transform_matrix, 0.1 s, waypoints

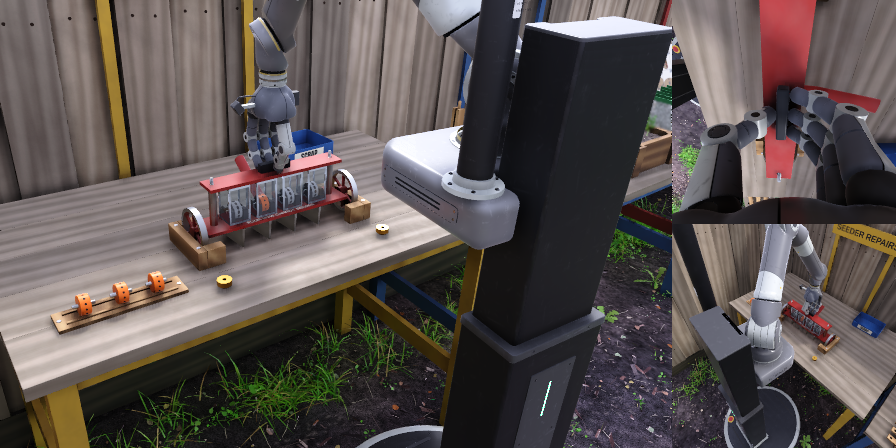R 542 181 181, 0 0 -100, 100 8 0, 14, tips 0 -23 176, 30 16 178, 0 15 178, -30 15 178. Base. Camera -634 756 719, 74 -48 -47, -52 -85 4
matrix: -0.083 0.997 0.000 0.542 0.997 0.083 0.001 0.181 0.001 0.000 -1.000 0.181; gripper: 0.014; thumb: 0.000 -0.023 0.176; index: 0.030 0.016 0.178; middle: 0.000 0.015 0.178; ring: -0.030 0.015 0.178
base: 0.000 0.000 0.000

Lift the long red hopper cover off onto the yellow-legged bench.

matrix: -0.074 0.997 0.000 0.541 0.997 0.074 0.001 0.181 0.001 0.000 -1.000 0.182; gripper: 0.001; thumb: 0.000 -0.010 0.172; index: 0.030 0.011 0.176; middle: 0.000 0.009 0.176; ring: -0.030 0.009 0.176
